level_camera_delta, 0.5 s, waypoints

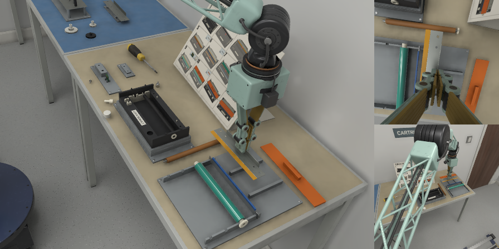R 214 708 739, 2 100 0, 86 -1 51, 0. Base. Camera 818, 6 66 75, 100 -8 0

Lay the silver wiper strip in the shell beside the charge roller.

R362497638500500502499 B500500500
